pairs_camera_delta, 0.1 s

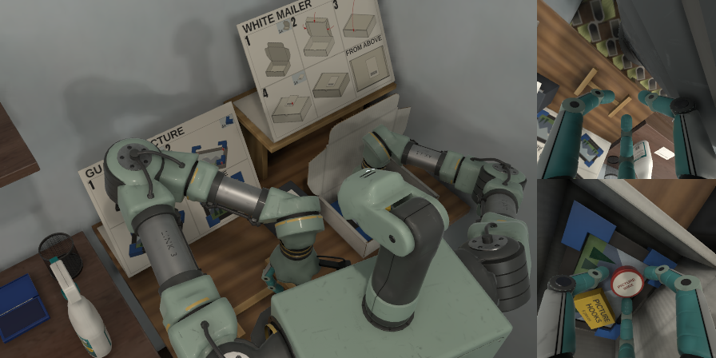R 244 71 1490, -10 65 75, -58 -65 48, 57, tips 0 -37 146, 32 18 147, -31 19 147. L 50 222 1098, 0 67 74, 32 70 -63, 39, tips 0 27 146, 24 -14 147, -24 -14 147. Base. Camera 2056, 0 -67 -75

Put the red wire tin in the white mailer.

R: position x=+0 y=-13 z=-14 grip=+1 thumb thumb_x=+0 thumb_y=+1 thumb_z=+0 index index_x=+0 index_y=+0 index_z=+0 middle middle_x=+0 middle_y=+0 middle_z=+0 | L: position x=+0 y=+0 z=+0 grip=+1 index index_x=+0 index_y=+0 index_z=+0 middle middle_x=-1 middle_y=+0 middle_z=+0 | base forward=+0 left=+0 turn_left=+0.0
